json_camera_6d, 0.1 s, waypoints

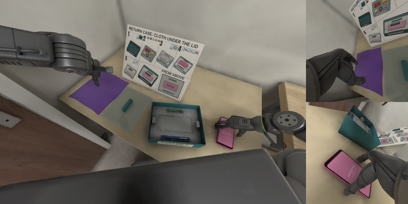R 357 140 519, 0 55 84, -90 -37 24, 81, tips 12 -11 103, 20 89 104, 5 90 105, -8 34 56, -18 33 50. L -225 -94 445, -18 54 82, 17 84 -51, 27, tips 12 -12 104, 12 -66 105, 5 -36 62, -9 -34 55, -18 -33 50. Base. Camera 1348, 0 -54 -84
{"right": {"position": [0.357, 0.140, 0.519], "rotation": [-0.437, 0.752, -0.493, -0.900, -0.367, 0.237], "gripper": 0.081, "thumb": [0.012, -0.011, 0.103], "index": [0.020, 0.089, 0.104], "middle": [0.005, 0.090, 0.105], "ring": [-0.008, 0.034, 0.056], "little": [-0.018, 0.033, 0.050]}, "left": {"position": [-0.225, -0.094, 0.445], "rotation": [0.970, -0.044, 0.241, 0.165, 0.843, -0.512], "gripper": 0.027, "thumb": [0.012, -0.012, 0.104], "index": [0.012, -0.066, 0.105], "middle": [0.005, -0.036, 0.062], "ring": [-0.009, -0.034, 0.055], "little": [-0.018, -0.033, 0.050]}, "base": [0.000, 0.000, 0.000]}

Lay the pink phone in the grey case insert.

{"right": {"position": [0.357, 0.142, 0.522], "rotation": [-0.446, 0.751, -0.488, -0.895, -0.373, 0.243], "gripper": 0.080, "thumb": [0.012, -0.011, 0.103], "index": [0.020, 0.089, 0.104], "middle": [0.005, 0.089, 0.105], "ring": [-0.008, 0.034, 0.055], "little": [-0.017, 0.033, 0.050]}, "left": {"position": [-0.225, -0.094, 0.445], "rotation": [0.969, -0.045, 0.243, 0.167, 0.844, -0.509], "gripper": 0.027, "thumb": [0.012, -0.012, 0.104], "index": [0.012, -0.067, 0.105], "middle": [0.005, -0.036, 0.061], "ring": [-0.009, -0.034, 0.055], "little": [-0.018, -0.033, 0.049]}, "base": [0.000, 0.000, 0.001]}
